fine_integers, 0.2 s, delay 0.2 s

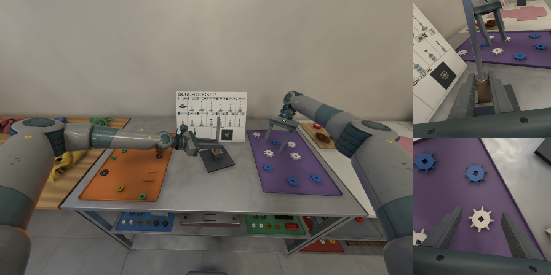R 702 -339 61, -34 25 -91, 59 81 0, 74. L 658 -35 118, 35 -88 -34, -93 -37 0, 24. Base. Head 1 40. Camera 143 1 589, 77 2 -64, 2 -100 0
70231,-33909,6055,-8448,-25854,-1894,7409,65828,-3518,11792,17738,-12098,12504,2448,0,0,0,249,6916

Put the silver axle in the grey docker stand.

70223,-33912,6057,-8449,-25857,-1885,7409,65806,-3503,10623,17752,-12100,12489,18,1,17,5,275,6927
